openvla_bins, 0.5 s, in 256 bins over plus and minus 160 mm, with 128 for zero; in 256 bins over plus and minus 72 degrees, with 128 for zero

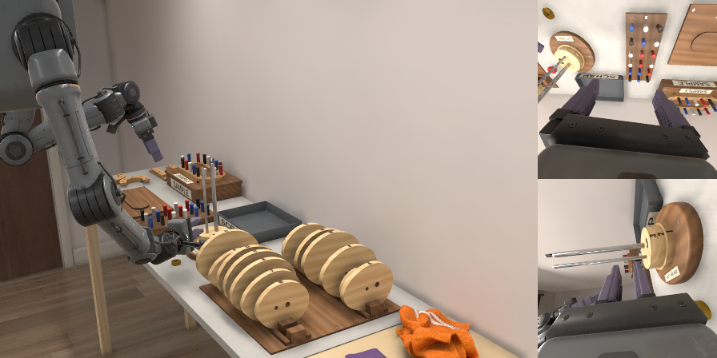R -207 134 1965, 36 -22 91, 11 97 20, 24. L -358 -82 2151, 36 85 39, -33 -27 90, 94. Base. Camera 818, -4 -95 -30

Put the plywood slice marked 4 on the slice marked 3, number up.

157 87 102 98 135 112 64 128 128 128 128 128 128 255 128 128 128
